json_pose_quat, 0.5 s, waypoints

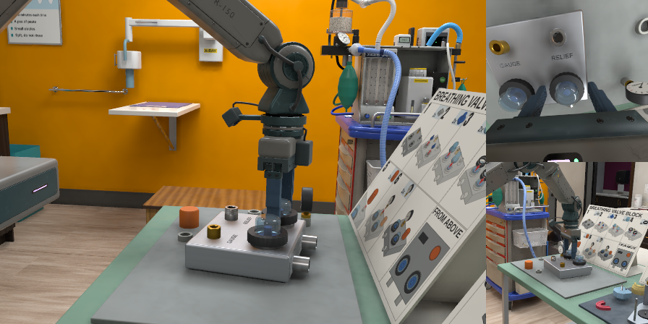R 644 -5 72, 0 -1 -100, 24 97 -1, 70. Base. Camera 642 -716 290, -8 98 -20, 100 9 3
{"arm": {"position": [0.644, -0.005, 0.072], "rotation": [0.003, 0.120, 0.993, -0.003], "gripper": 0.070}, "base": [0.000, 0.000, 0.000]}

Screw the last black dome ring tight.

{"arm": {"position": [0.644, -0.005, 0.071], "rotation": [0.001, 0.053, 0.999, -0.001], "gripper": 0.047}}
